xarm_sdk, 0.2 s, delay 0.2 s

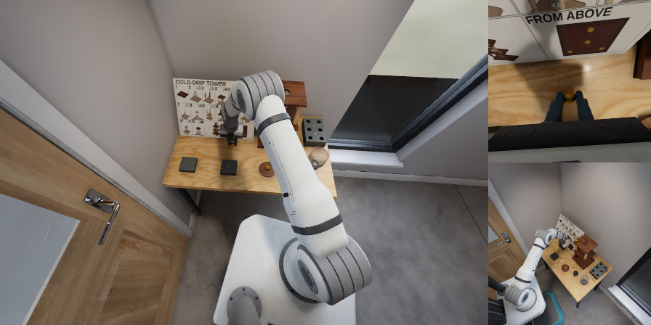R 553 393 49, 0 0 -100, 19 -98 0, 22. Camera -10 169 844, 50 14 -86, 27 -96 0
arm.set_servo_cartesian([552.9, 392.8, 48.6, -179.8, -0.1, 11.2])
arm.set_gripper_position(172)

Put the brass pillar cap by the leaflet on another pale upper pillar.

arm.set_servo_cartesian([578.2, 377.5, 144.3, -179.9, 0.0, 11.2])
arm.set_gripper_position(134)
